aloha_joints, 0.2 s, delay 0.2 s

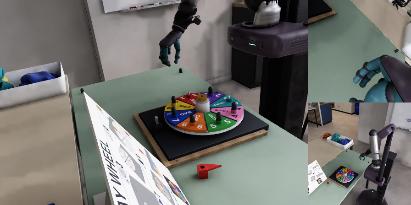R joints 40 32 -12 130 94 38 -147, 355 -196 96, 0 0 -100, 99 17 0, 26, tips 15 26 125, 24 67 125, 7 68 125, -10 40 66, -21 39 59. Torso joints 719. Base. Camera 758 813 448, -25 -86 -45, -93 34 -12
[0.702, 0.556, -0.212, 2.268, 1.647, 0.660, -2.563, 0.27, 0.015, 0.026, 0.125, 0.024, 0.067, 0.125, 0.007, 0.068, 0.125, -0.010, 0.040, 0.066, -0.021, 0.039, 0.059, 0.719, 0.000, 0.000, 0.000]

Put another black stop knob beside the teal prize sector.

[0.898, 0.680, -0.318, 2.247, 1.804, 0.739, -2.669, 0.27, 0.015, 0.026, 0.124, 0.024, 0.067, 0.125, 0.007, 0.068, 0.125, -0.010, 0.040, 0.065, -0.021, 0.039, 0.058, 0.719, 0.000, 0.000, 0.000]
